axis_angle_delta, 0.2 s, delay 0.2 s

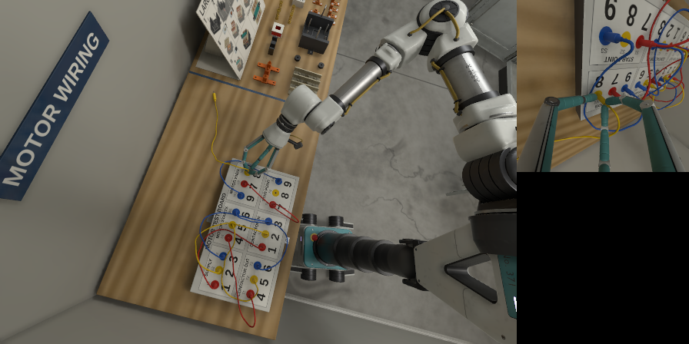R 517 -270 71, 39 49 -78, 47 62 63, 15, tips 0 -20 200, 7 8 197, -7 9 197. Base. Camera 565 -60 847, -10 -25 -96, -99 -7 12

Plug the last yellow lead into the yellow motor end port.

position: -0.7 -0.3 -1.9; rotation: -0.43 0.89 -0.16 1.8; gripper: 0.4; thumb: 0.0 0.1 0.0; index: -1.4 -0.9 -0.5; middle: 1.2 -0.7 -0.4
base: 0.0 0.0 0.0
